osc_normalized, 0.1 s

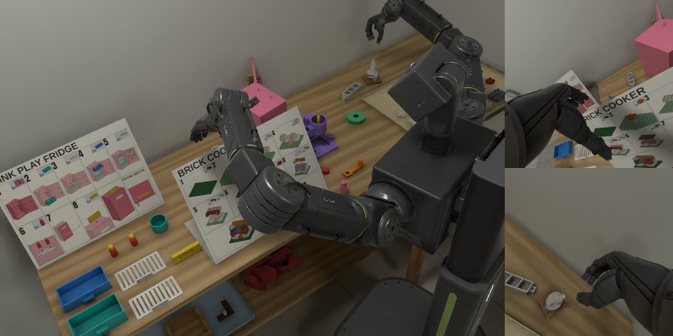R 580 -597 186, 0 0 -100, 97 -25 0, 22, tips 13 21 105, 20 56 105, 5 57 105, -8 34 56, -18 33 50. L 507 260 340, 0 0 -100, -100 0 0, 81, tips 13 10 103, 18 -89 104, 3 -90 105, -11 -90 102, -24 -88 86. Base. Camera -266 830 1178, 53 -47 -70, -73 -67 -10

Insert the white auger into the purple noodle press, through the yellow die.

[-0.031, 0.029, -0.035, 0.003, -0.009, 0.035, 0.19, 0.000, 0.000, 0.000, 0.000, 0.006, 0.000, 0.000, 0.006, 0.000, 0.000, 0.000, 0.000, 0.000, 0.000, 0.000, 0.000, 0.000, 0.000, 0.000, 0.000, 0.000, -1.00, 0.000, 0.000, 0.000, 0.000, 0.000, 0.000, 0.000, 0.000, 0.000, 0.000, 0.000, 0.000, 0.000, 0.000, 0.000, 0.000, 0.000, 0.000]
